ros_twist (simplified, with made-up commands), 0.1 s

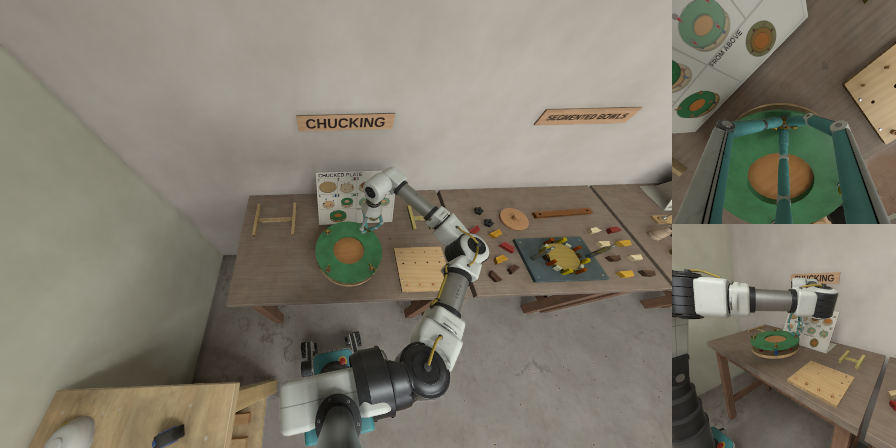R 587 -252 110, 0 0 -100, -98 -19 0, 9, tips 0 -9 198, 9 5 198, -11 6 199. Base. Head -10 58. Camera 89 -20 1009, 52 -9 -85, -17 -98 0

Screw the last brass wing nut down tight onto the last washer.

twist: {linear: {x: 0.004, y: 0.002, z: 0.000}, angular: {x: 0.01, y: -0.02, z: -1.97}}
gripper: {position: 0.000}
thumb: {thumb_x: 0.000, thumb_y: -0.045, thumb_z: 0.026}
index: {index_x: 0.052, index_y: 0.029, index_z: 0.030}
middle: {middle_x: -0.045, middle_y: 0.023, middle_z: 0.022}
cmd_vel: {linear: {x: 0.000, y: 0.000}, angular: {z: 0.00}}
head: {pan: 0.00, tilt: 0.00}
